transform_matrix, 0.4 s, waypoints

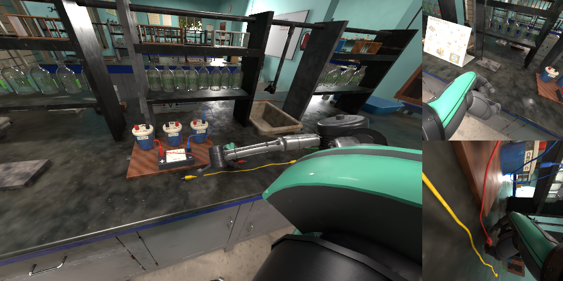R 364 -464 21, -32 -63 -70, 89 -46 1, 15, tips 16 25 124, 15 68 126, 6 43 74, -10 40 66, -22 39 60. L 432 297 222, 18 -69 -70, -97 -25 0, 16, tips 15 -25 124, 15 -69 126, 6 -44 74, -10 -40 66, -22 -39 60. Base. Head -41 33. Camera 102 -58 479, 59 -55 -59, -65 -76 5
right matrix: 0.333 0.886 -0.322 0.364 0.621 -0.463 -0.632 -0.464 -0.709 0.010 -0.705 0.021; gripper: 0.015; thumb: 0.016 0.025 0.124; index: 0.015 0.068 0.126; middle: 0.006 0.043 0.074; ring: -0.010 0.040 0.066; little: -0.022 0.039 0.060
left matrix: 0.178 -0.968 0.175 0.432 -0.680 -0.250 -0.689 0.297 0.711 0.004 -0.703 0.222; gripper: 0.016; thumb: 0.015 -0.025 0.124; index: 0.015 -0.069 0.126; middle: 0.006 -0.044 0.074; ring: -0.010 -0.040 0.066; little: -0.022 -0.039 0.060
base: 0.000 0.000 0.000
head: -0.715 0.577

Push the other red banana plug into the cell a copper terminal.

right matrix: 0.327 0.890 -0.317 0.363 0.624 -0.456 -0.635 -0.471 -0.710 0.010 -0.705 0.015; gripper: 0.016; thumb: 0.015 0.025 0.124; little: -0.021 0.039 0.059
left thumb: 0.016 -0.025 0.124; index: 0.016 -0.068 0.126; ring: -0.010 -0.041 0.066; little: -0.022 -0.039 0.059
head: -0.714 0.577
